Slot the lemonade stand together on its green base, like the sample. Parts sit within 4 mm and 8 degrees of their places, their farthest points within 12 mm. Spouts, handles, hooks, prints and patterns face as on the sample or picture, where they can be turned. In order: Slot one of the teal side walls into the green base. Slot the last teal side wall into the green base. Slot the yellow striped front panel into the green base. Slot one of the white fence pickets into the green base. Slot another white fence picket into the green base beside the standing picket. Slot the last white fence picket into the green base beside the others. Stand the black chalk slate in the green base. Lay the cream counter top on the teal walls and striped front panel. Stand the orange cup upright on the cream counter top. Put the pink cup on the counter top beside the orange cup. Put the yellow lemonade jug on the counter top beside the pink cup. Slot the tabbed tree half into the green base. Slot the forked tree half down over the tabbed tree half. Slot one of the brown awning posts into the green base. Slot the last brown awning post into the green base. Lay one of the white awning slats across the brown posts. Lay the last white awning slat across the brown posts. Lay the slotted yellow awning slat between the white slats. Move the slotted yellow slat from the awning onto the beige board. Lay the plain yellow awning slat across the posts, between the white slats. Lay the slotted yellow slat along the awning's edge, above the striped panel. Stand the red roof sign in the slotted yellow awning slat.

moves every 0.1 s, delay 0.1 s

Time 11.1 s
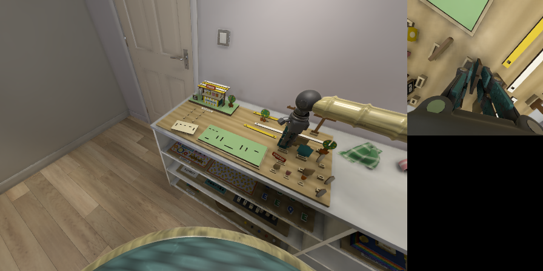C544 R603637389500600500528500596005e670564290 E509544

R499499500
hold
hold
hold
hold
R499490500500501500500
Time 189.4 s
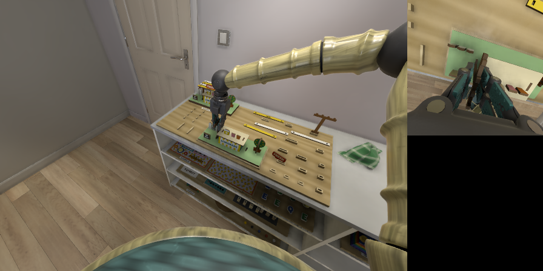C544 R518624405500600500585500447017e605518337 E509544

R500500500
hold
hold
hold
R500487500
R500473500500500500517
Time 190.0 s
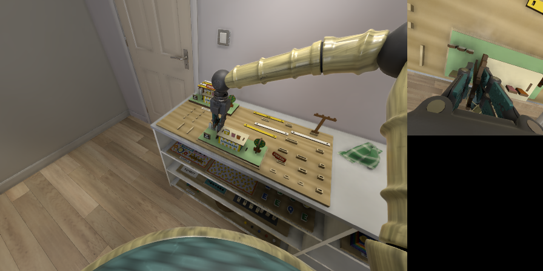C544 R518624405500600500585500447017e605518337 E509544

R501459499500498500500
R505455499500496500500
R519460502500493500500
R535473502500490500500
R550486503500486500500
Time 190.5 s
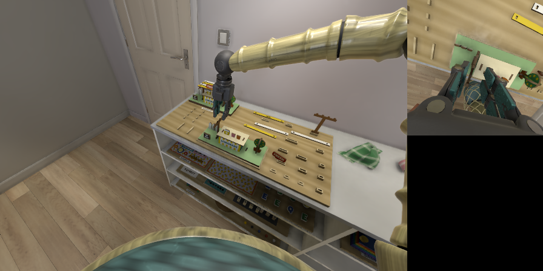C544 R521605405500600500588500452034e609510331 E509544

R559496504499483500500
R563500504499481500500
R563501504500480500500e543518479
R563500504500479500500e540519479
R563500504500478499500
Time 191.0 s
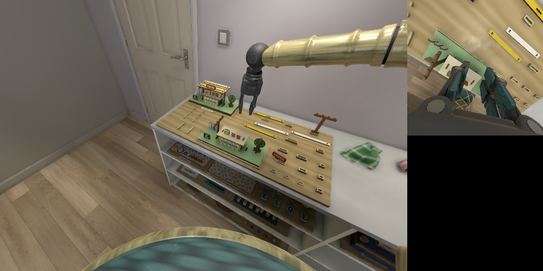C544 R552601407499600500598501482034e631516320 E509544

R563501504500478499500
R563501503500477499500
R562500503500477500500
R563500504500476500500
R562500504500476499500
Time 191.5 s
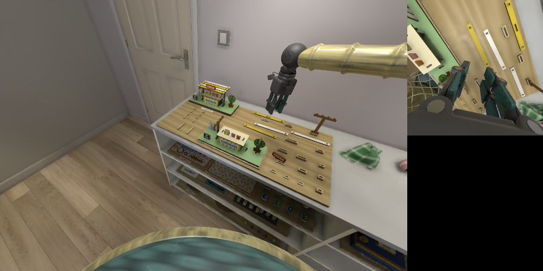C544 R586602410499600500597501524034e648525308 E509544

R562500504500477499500
R562501504500478499500
R562502504500479499500
R562503504500480499500e514516487
R561503504501481500500
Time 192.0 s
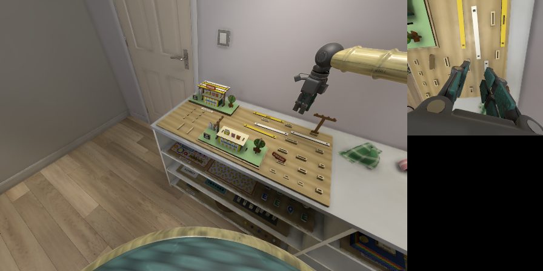C544 R624602412500600499576501565034e660535297 E509544

R560504504500482500500
R555506504500485499500
R545509503501489499500
R533510502501492499500
R519511502500495499500
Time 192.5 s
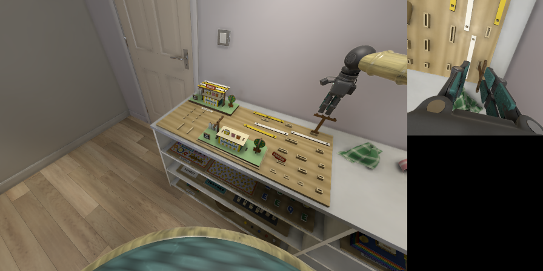C544 R653606414499600500556501583034e664541294 E509544

R507511502500497499500
R500506501
hold
hold
hold
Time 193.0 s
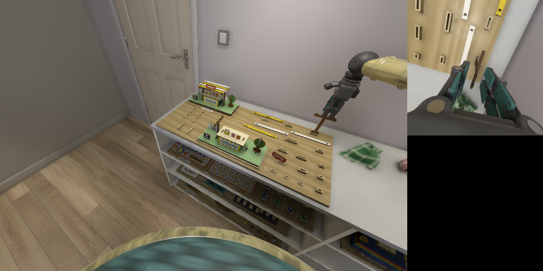C544 R657610415500600500552500585034e664542295 E509544

hold
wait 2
R498499500
hold
R499499500
hold
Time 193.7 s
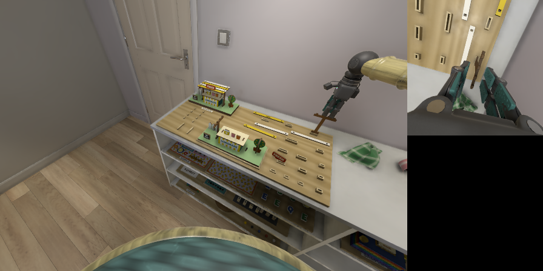C544 R656610415500600500553500585034e664542295 E509544

hold
R500500501
R500503503500501500488
R500509503
R499514502
R499518500
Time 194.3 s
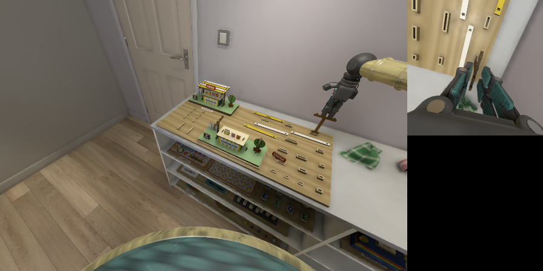C544 R657613416500600500553500585022e663543296 E509544

R499519500
R500518500
R500516500
R499512499
R499507499
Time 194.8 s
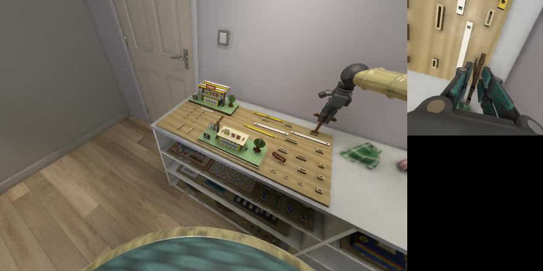C544 R657622416500600500553500585022e664546297 E509544

R499502500
hold
hold
hold
R499499500500500500478
hold
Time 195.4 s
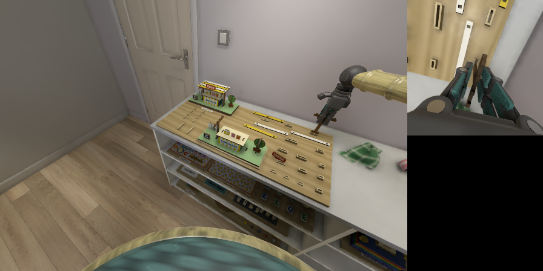C544 R657623416500600500553500585022e664547297 E509544

hold
hold
hold
hold
R499488500
R499474499500502500500
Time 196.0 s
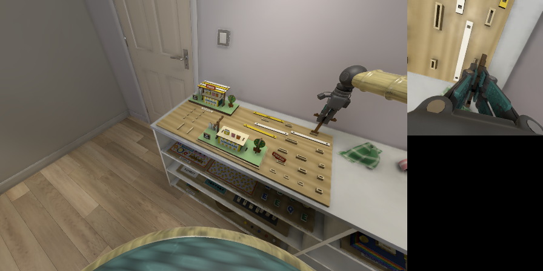C544 R656622416500600500553500585005e663546296 E509544

R494461498500506500500
R488456496500509500500
R479456494500511499500
R471460491500513500500
R461466488500515500500
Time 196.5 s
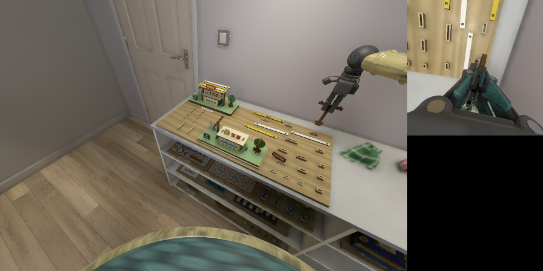C544 R648600413500600501567499574005e663536293 E509544

R453472486499517500500e498486495
R447479484499519501500
R443484483500521501500
R441489482500522501500
R440492482499522501500
